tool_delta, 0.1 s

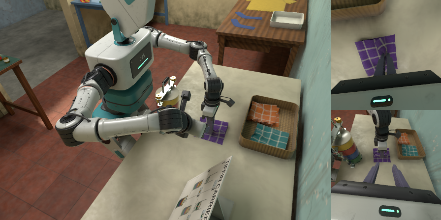R 89 627 604, 40 71 58, 82 0 -57, 49. L 166 828 766, 1 100 -6, -42 -5 -91, 7. Base. Camera 855, -4 66 75, 100 6 0

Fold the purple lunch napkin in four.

R500500500 L500506500500500500522 B500500500
